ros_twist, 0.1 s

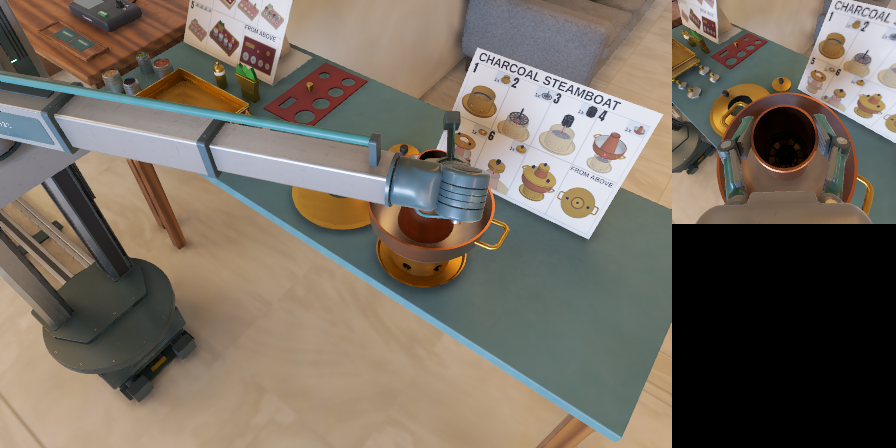R 883 484 273, -53 65 -55, 78 63 0, 72. Base. Camera 1180 -148 936, -41 48 -78, 78 63 -3

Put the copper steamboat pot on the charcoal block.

twist: {linear: {x: -0.003, y: -0.010, z: -0.019}, angular: {x: 0.00, y: 0.00, z: 0.00}}
gripper: {position: 0.054}
cmd_vel: {linear: {x: 0.000, y: 0.000}, angular: {z: 0.00}}
